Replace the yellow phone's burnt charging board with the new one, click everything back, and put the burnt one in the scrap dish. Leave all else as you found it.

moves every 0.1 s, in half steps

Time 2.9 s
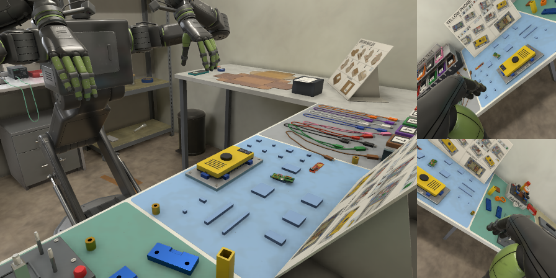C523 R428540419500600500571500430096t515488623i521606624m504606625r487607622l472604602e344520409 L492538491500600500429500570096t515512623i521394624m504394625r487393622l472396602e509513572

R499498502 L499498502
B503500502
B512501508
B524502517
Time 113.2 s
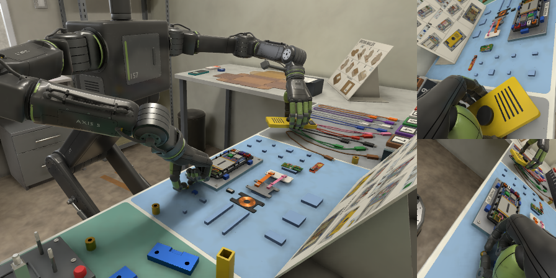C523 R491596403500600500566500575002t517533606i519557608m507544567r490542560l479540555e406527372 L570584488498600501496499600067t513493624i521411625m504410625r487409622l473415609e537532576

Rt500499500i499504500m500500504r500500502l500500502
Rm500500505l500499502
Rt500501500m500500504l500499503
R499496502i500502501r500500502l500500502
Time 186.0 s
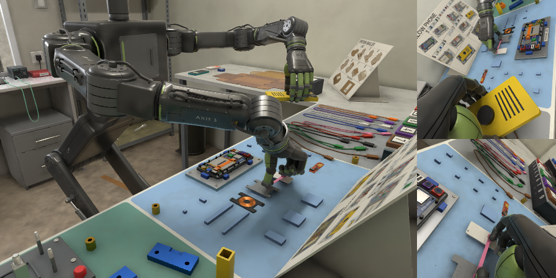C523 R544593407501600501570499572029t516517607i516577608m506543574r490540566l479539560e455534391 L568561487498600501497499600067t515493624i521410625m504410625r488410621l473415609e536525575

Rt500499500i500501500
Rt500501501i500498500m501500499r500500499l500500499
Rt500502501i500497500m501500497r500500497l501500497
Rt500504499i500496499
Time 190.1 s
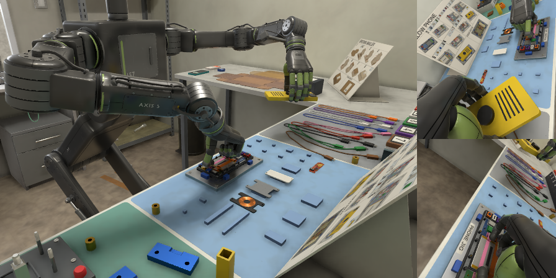C523 R509590425494600505568500573029t516516607i517578607m507544565r490541558l478540553e429528377 L568561487498600501497499600067t515493624i521410625m504410625r488410621l473415609e536525575

R496496500t498498501
hold
Rt500501501i499499500m500500509r500499507l500499506
Rt501504500i500496499m500500506r500500505l501499504
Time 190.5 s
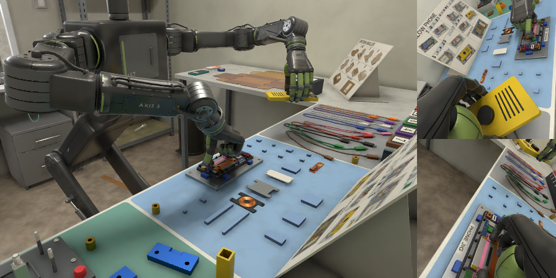C523 R509590425494600506568500573031t515515608i516579609m507543567r490541560l478540555e428528377 L568561487498600501497499600067t515493624i521410625m504410625r488410621l473415609e536525575

Rm500500503r500500502l501500501
Rt501502500i500498500r499500500l500500499
R497498501t500498502i499502503m500500502r500500502l500500501
Rt500496503i499504504m500500503r500500502
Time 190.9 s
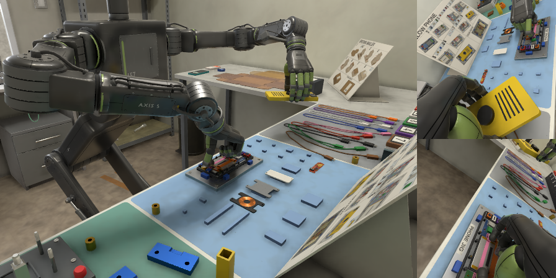C523 R509589425494600506568499573029t515516609i516578610m507543572r490540564l479539557e428528377 L568561487498600500497499600067t515493624i521410625m504410625r488410621l473415609e536525575

Rt500495503r500500502l500500502
Ri499504502m500500502r500500502
Rt500496502l500500501
Rt501496502i500504502
Ri500504502
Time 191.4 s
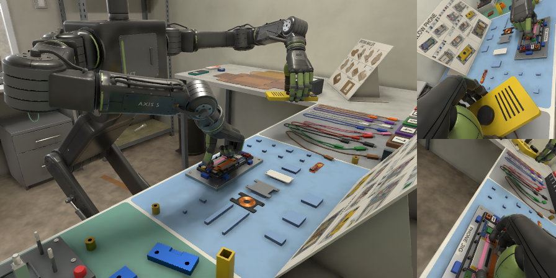C523 R509589425494600506568499573033t515514611i515580612m507543575r490540566l478539559e428527377 L568561487498600500497499600067t515493624i521410625m504410625r488410621l473415609e536525575

R497498501t501495501i500504501e503492502 Le503500499
R497490501
R497480501
R497474501t500501500i500499500
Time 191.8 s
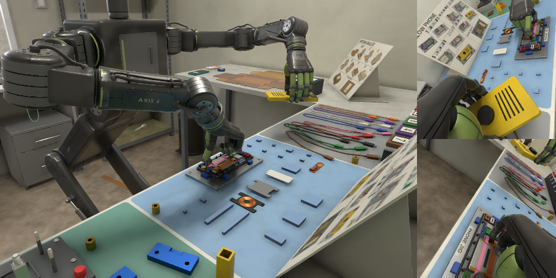C523 R509586425494600506568500573039t516509612i515584613m507543575r490540566l478539559e428526377 L568561487498600501497499600067t515493624i521410625m504410625r488410621l473415609e536525575

R498480499t499503499i500498499
hold
R498498499
hold
R499496502t501505496i501494496
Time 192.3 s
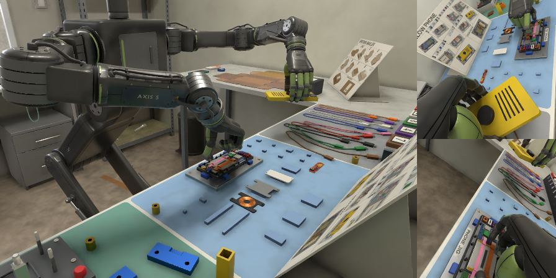C523 R509585425494600506568500573035t515512611i515582612m507543575r490540566l478539559e428525376 L568561487498600501497499600067t515493624i521410625m504410625r488410621l473415609e536525575

R500490500t501505499i500498500
R505484498t500503500i500496499m500500498r500500499l501500499
R530486492498500499500t501503498i501497498m499500500r499500500l501500500
R559494485497498498500t501506497i501497497
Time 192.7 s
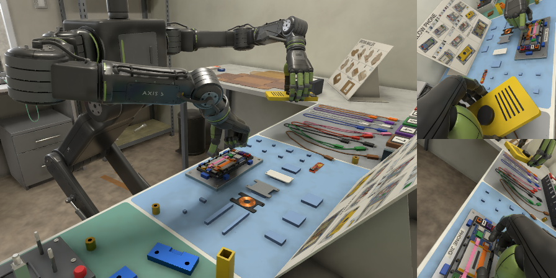C523 R512583424494600506568500573028t516517609i516576610m506543574r490540566l479539559e430524377 L568561487498600501497499600067t515493624i521410625m504410625r488410621l473415609e536525575

R581500481496498495500t501504497m500500501
R592502478496498495500t500503499i500495500e577506534
R596502476496498495500t500502500r501500500e577508543
R594504475495498493500t500500499i500497499m500500499r501500499e578514548
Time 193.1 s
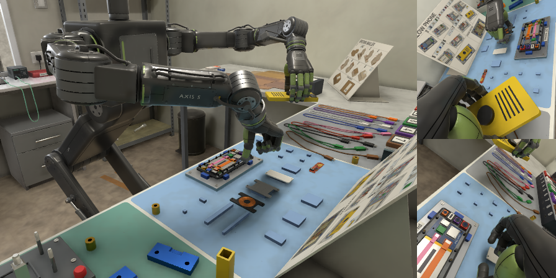C523 R534583419497600503566500575019t516523607i517571608m506543574r490540566l479539559e446526384 L568561487498600501497499600067t515493624i521410625m504410625r488410621l473415609e536526575

R586516477495498493500t500501500i500499500m500501500r501500500
R571530480i500497499m500500499
R542532487497500496500i500499500m500500501
R515528494i500501500r499500500
